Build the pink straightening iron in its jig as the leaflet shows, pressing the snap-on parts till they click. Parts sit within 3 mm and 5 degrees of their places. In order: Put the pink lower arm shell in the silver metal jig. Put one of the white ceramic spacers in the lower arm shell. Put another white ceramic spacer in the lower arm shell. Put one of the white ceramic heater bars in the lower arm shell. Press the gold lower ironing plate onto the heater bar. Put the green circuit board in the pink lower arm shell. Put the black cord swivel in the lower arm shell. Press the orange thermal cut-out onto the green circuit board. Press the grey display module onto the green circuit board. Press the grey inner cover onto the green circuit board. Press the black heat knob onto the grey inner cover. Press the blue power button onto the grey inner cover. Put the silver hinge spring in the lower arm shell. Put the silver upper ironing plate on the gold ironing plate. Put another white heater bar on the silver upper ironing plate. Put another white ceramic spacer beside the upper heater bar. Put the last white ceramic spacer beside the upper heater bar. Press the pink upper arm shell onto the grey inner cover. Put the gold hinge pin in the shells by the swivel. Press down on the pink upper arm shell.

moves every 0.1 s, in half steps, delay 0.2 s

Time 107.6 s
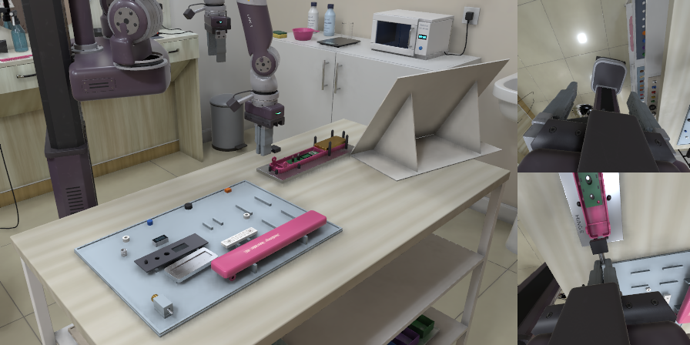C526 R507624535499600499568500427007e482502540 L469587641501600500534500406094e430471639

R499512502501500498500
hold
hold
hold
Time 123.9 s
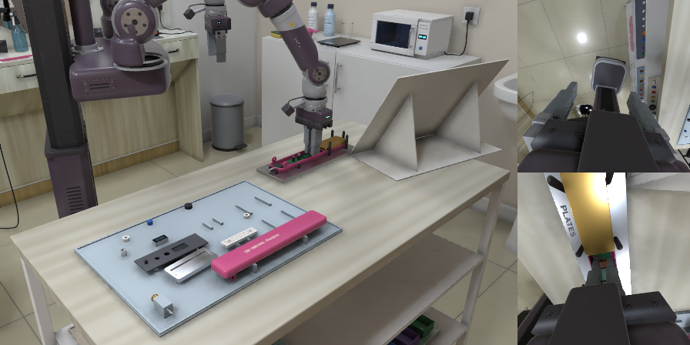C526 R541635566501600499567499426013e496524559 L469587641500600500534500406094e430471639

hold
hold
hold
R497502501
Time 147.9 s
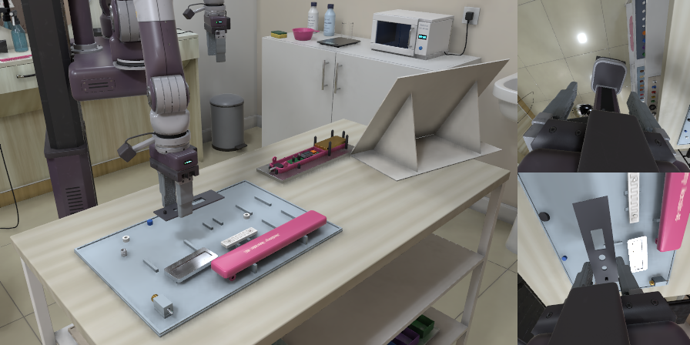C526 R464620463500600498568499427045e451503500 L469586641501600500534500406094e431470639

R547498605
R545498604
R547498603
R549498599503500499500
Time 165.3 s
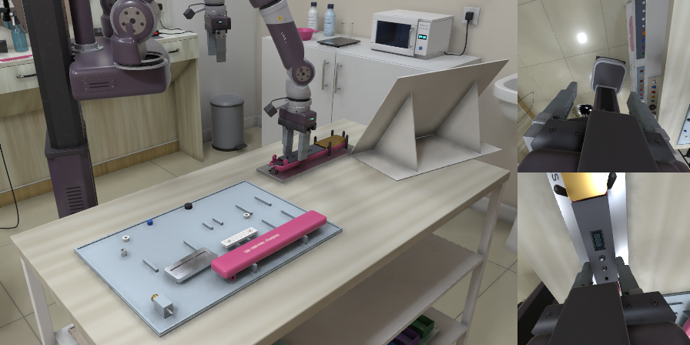C526 R527634554497600497568500426045e492518553 L469586641501600500534500406094e431470639

hold
hold
hold
R497500501500500500510
R497500501500500500509
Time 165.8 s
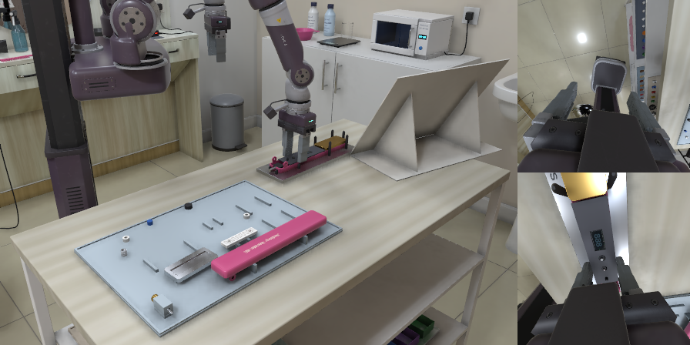C526 R527634554498600497568499426045e492518553 L469586641501600500534500406094e431470639

hold
hold
hold
hold
hold
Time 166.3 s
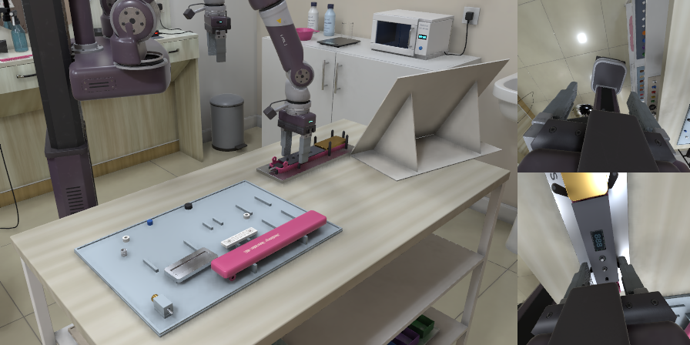C526 R527635554498600497568500426054e492518553 L469586641501600500534500406094e431470639

hold
R498486499
R498470499
R495446496
R485430488
R463440467
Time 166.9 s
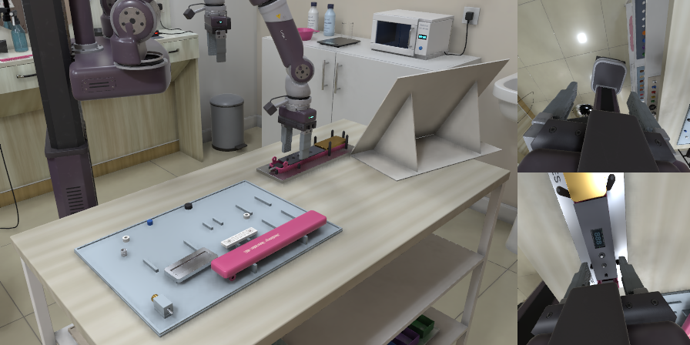C526 R527629553498600497568499426054e490513552 L469587641501600500534500406094e431470639

R442464444
R428484429
R425494425502500501500
R425498425
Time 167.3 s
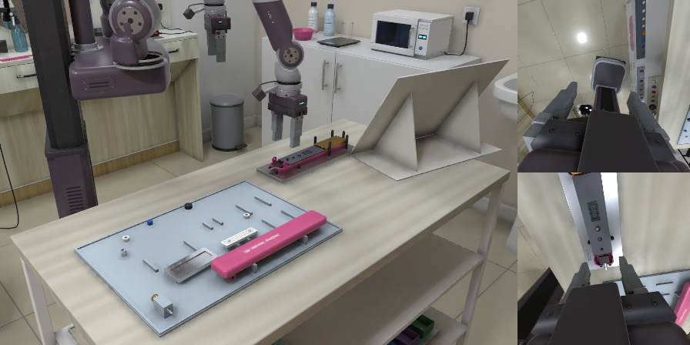C526 R517620543499600498568499426054e482503546 L469586641501600500534500406094e431470639

R425500427
R425500427e462490452
R423498427500500500500e460492451
R423498427e460492451
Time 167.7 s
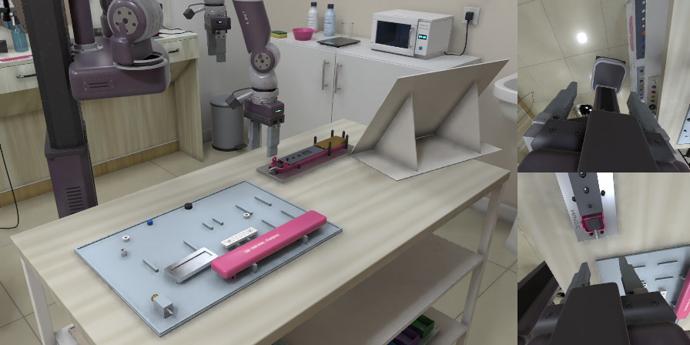C526 R503620529499600499568500427054e477500538 L469586641501600500534500406094e431470639

R423498425e459492451
R423500425
R423498427498500499500
R421498432
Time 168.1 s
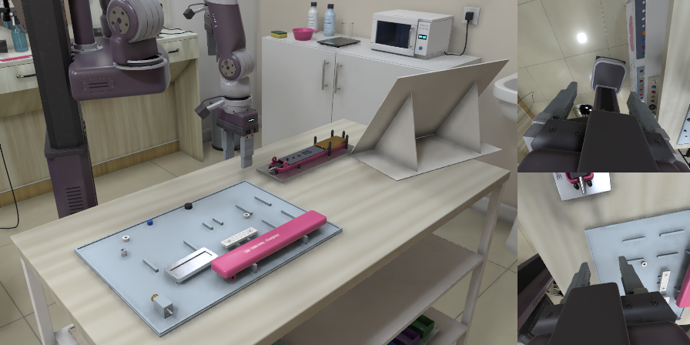C526 R486620510500600500568500427054e466498524 L469586641501600500534500406094e431470639

R419500438499500502473
R411506452499500502500
R412516467
R436534483
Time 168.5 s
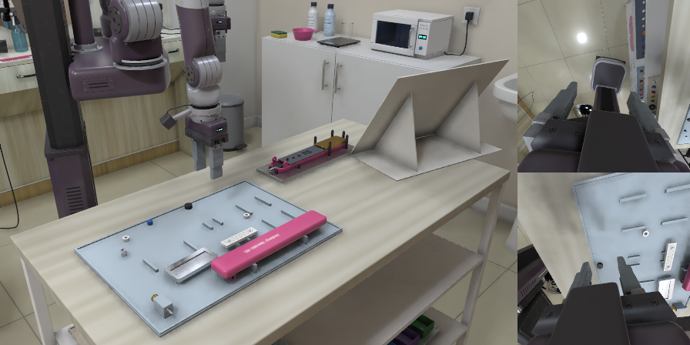C526 R471620498500600500568500427034e458497516 L469586641501600500534500406094e431470639

R466546494
R487540500
R496526500
R497510501
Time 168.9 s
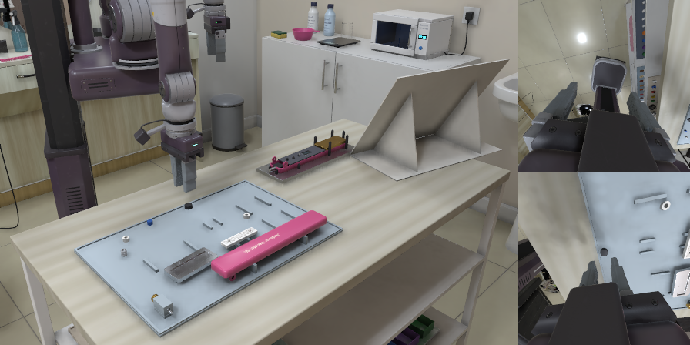C526 R460628494500600500568500427027e452502508 L469586641501600500534500406094e431470639

hold
hold
hold
hold
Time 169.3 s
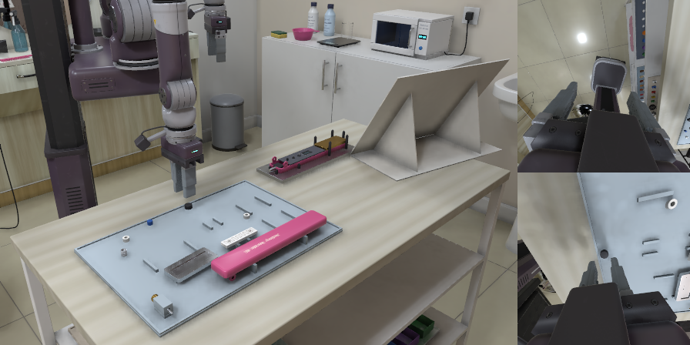C526 R460630494500600500568500427027e453505507 L469586641501600500534500406094e431470639

hold
hold
R499498502
R501498503
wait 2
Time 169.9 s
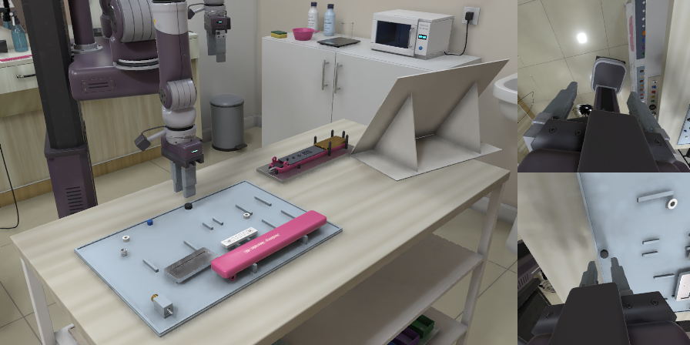C526 R460630494500600500568500427027e453505507 L469586641501600500534500406094e431470639

hold
R502512501
R502526501
R502534501e504534495 Le502500501
R501534503e500536500 Le502498501
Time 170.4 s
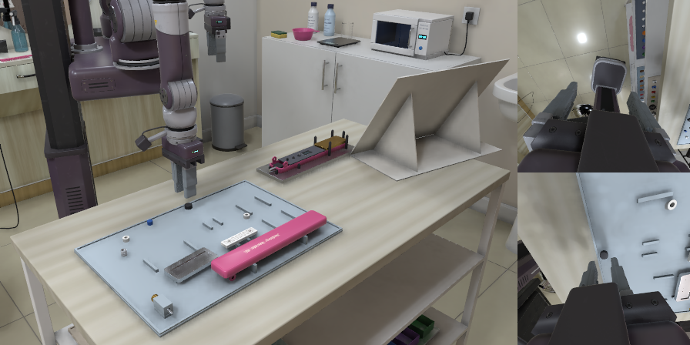C526 R461632494500600500568500427027e454508506 L469586641501600500534500406094e431470639

R499526502e499526502
R499514502e497516503 Le497504501
Re497506503
R499500502
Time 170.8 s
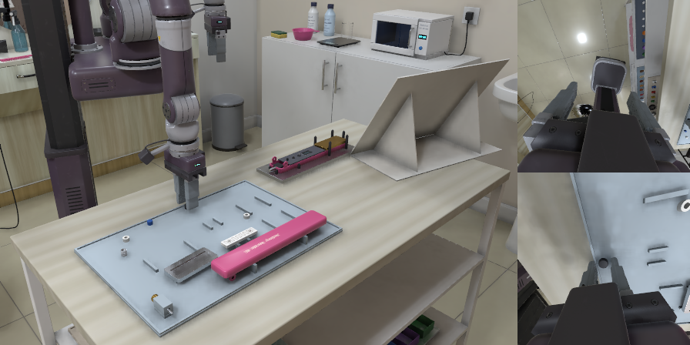C526 R461639494499600500568500427027e454514506 L469587641501600500534500406094e431471639

hold
hold
hold
R497498501501500498473
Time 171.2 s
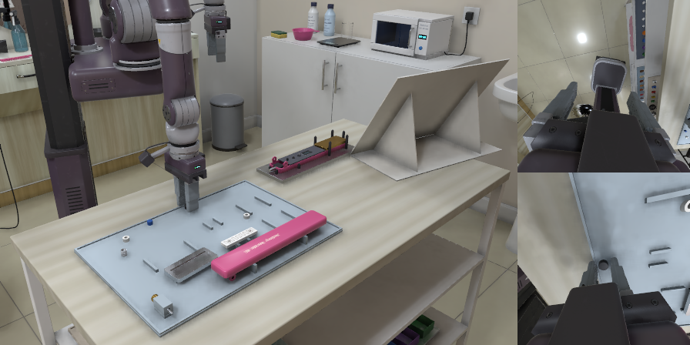C526 R461640494500600500568500427027e454514506 L469586641501600500534500406094e431470639

hold
R497498501500500500500
hold
hold
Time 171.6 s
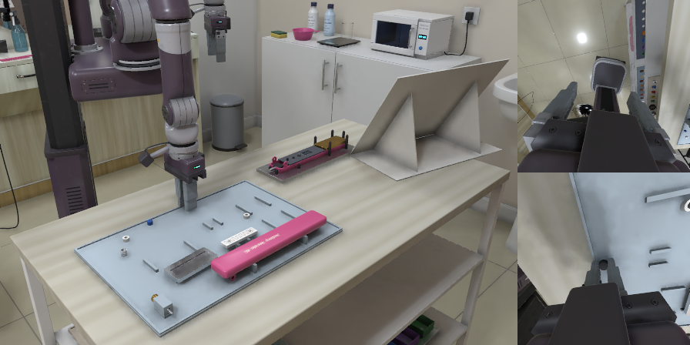C526 R461640494500600500568500427016e454514505 L469586641501600500534500406094e431470639

hold
R499486502
R499468502
R499442502
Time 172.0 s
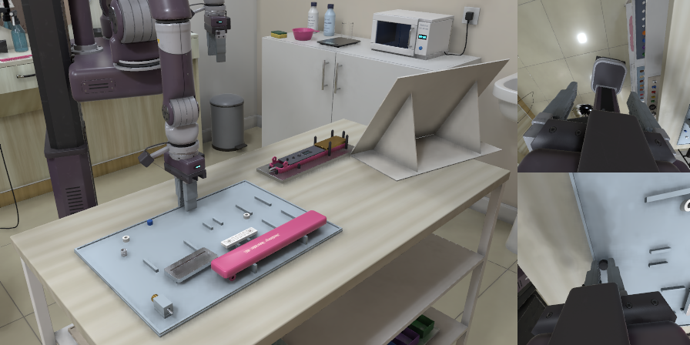C526 R461639494500600500568500427016e454513506 L469586641501600500534500406094e431470639

R503426503e482438536
R529426509
R555442518
R577468535
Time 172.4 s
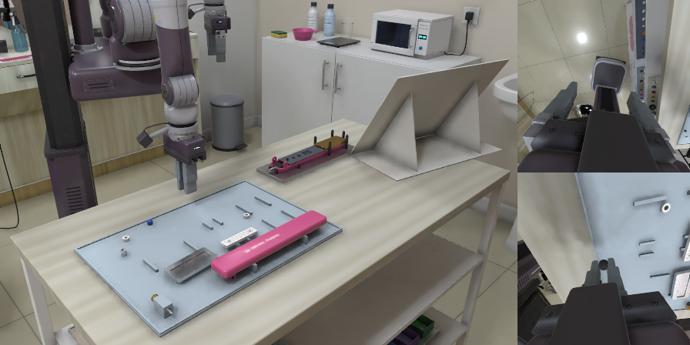C526 R462627495500600499568499427016e452504511 L469586641501600500534500406094e431470639

R586488549
R583498563
R577500573
R571500578
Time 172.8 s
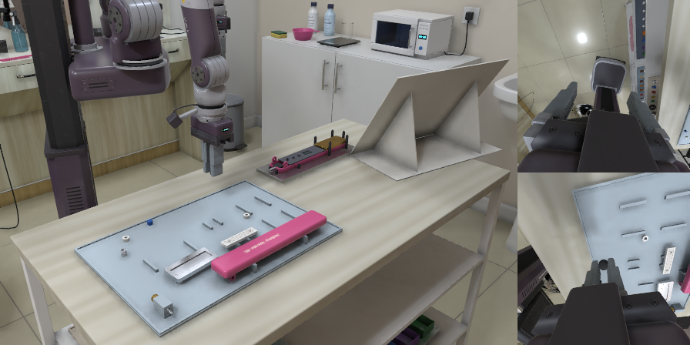C526 R478621503499600499568500427016e459499519 L469586641501600500534500406094e431470639

R571498580
R573498578
R573500578
R573500578
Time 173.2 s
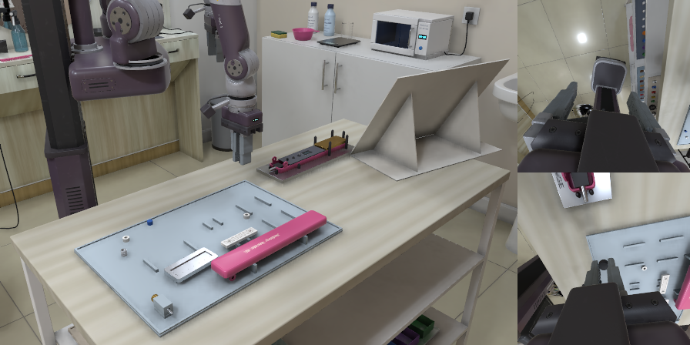C526 R494621519499600499568499427016e468499529 L469586641501600500534500406094e431470639

R573498578
R573498578
R573500578
R573500578
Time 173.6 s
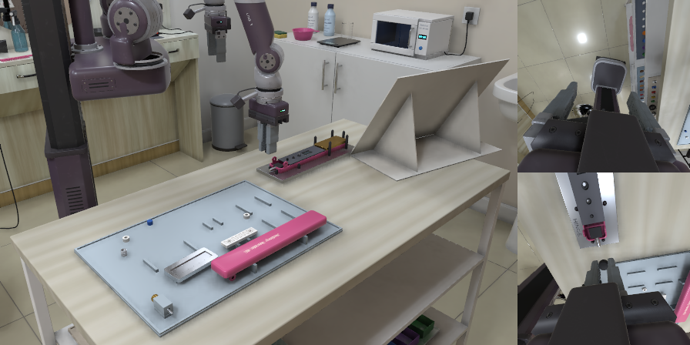C526 R512621538499600499568500427016e479503542 L469586641501600500534500406094e431470639

R570504575
R553518558
R535532538501502498500
R518532520
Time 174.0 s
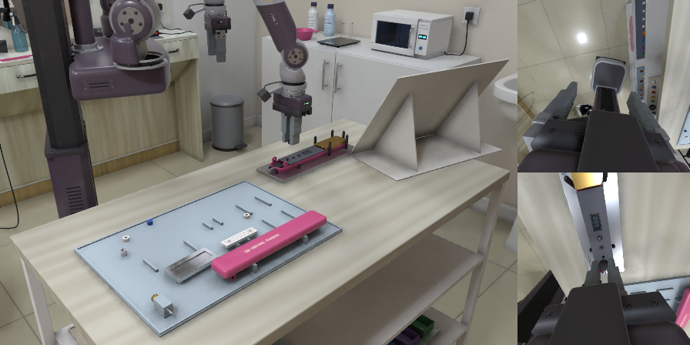C526 R526622552499600499568500427016e484507550 L469586641501600500534500406094e431470639

R505524508
hold
hold
R498498499
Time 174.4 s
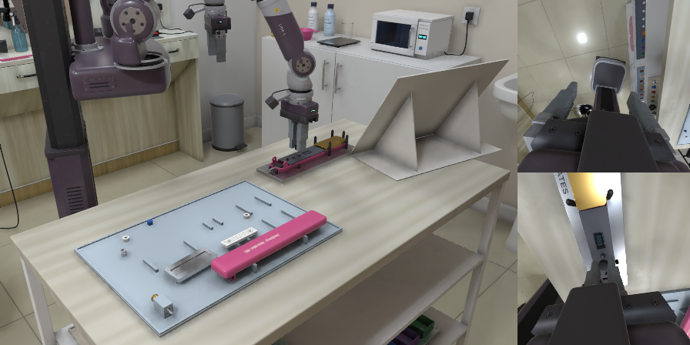C526 R529628555500600500567500426016e489514553 L469586641501600500534500406094e431470639

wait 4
R497498501
hold
hold
hold
R500504504
R502510507
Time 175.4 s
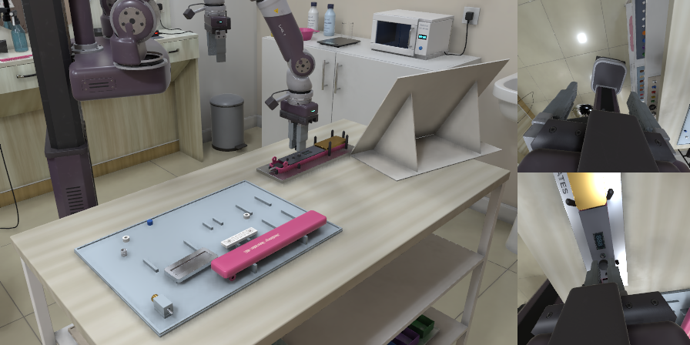C526 R529628555500600500567500426016e489514553 L469586641501600500534500406094e431470639

R502514505
R502514505
R503510503
R501508503
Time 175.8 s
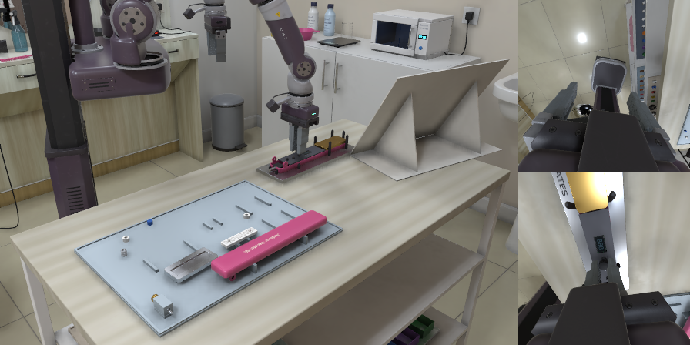C526 R530631556500600500567500426016e490516553 L469586641501600500534500406094e431470639

R499506502
R497506501
hold
hold
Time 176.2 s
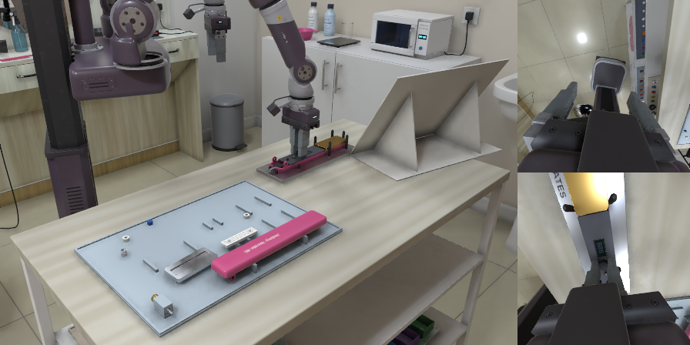C526 R530633557500600500567500426016e491518554 L469586641501600500534500406094e431470639

hold
R498506499
R498512499
R498516499
R497518501
R497518501
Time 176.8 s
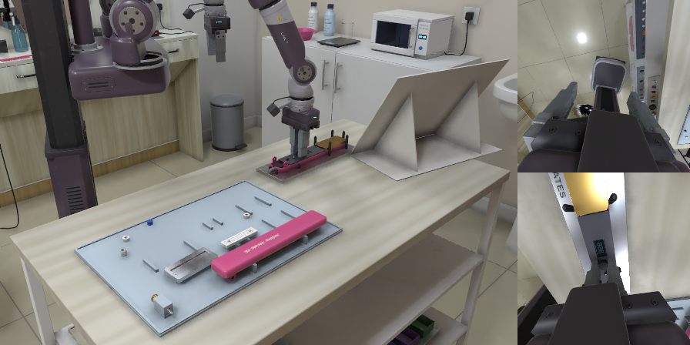C526 R530633557500600500567500426016e491519554 L468586641501600500534500406094e431470639

R497516501
R497506501
R497496501
R497492501
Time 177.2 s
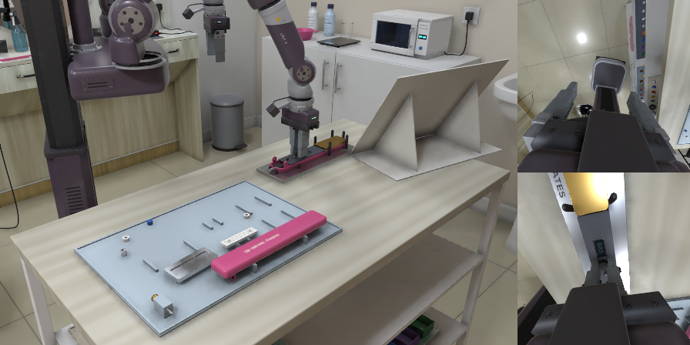C526 R530633557501600500567499426016e491519554 L468586641501600500534500406094e431470639

R497488501
hold
hold
hold
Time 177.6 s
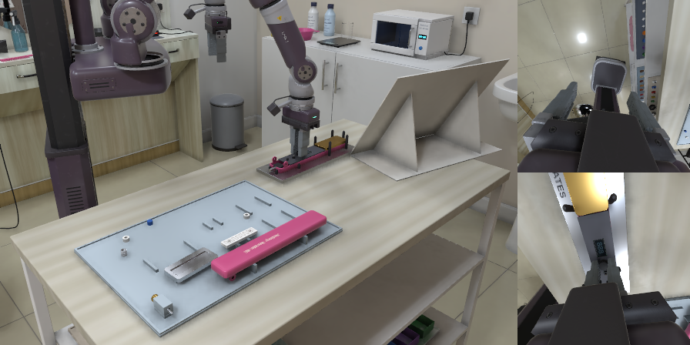C526 R530632557500600500567500426017e491517554 L469586641501600500534500406094e431470639

hold
R498502499
R498506499
hold
